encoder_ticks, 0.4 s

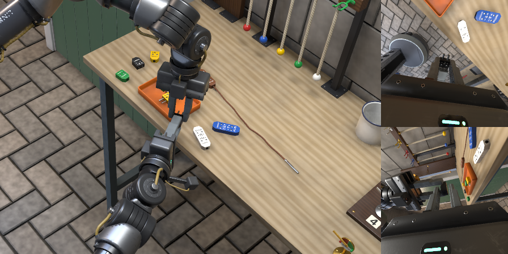R joints 66 -14 -77 61 -5 1 -30, 575 351 118, 26 97 0, 0 0 -100, 23. L joints -52 146 42 79 -68 42 25, 580 377 131, -4 -14 -99, 97 -26 0, 24. Torso joints 574. Camera 580 -579 1163, 2 66 -75, 100 5 7
2796,1885,1171,2742,1986,2058,1712,23,1456,3707,2530,2949,1270,2523,2330,24,574

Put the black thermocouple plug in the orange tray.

2790,1914,1172,2790,1983,2040,1713,34,1455,3695,2503,2917,1269,2533,2309,1,574
